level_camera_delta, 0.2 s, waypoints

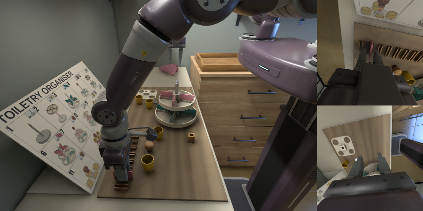R 82 240 833, 0 100 0, 100 0 -4, 42. L -110 405 291, 0 100 0, 4 0 100, 24. Base. Camera 449, -1 52 85, 100 2 0

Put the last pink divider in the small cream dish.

R500500501501499500500 L500500500500501500476 B500500500
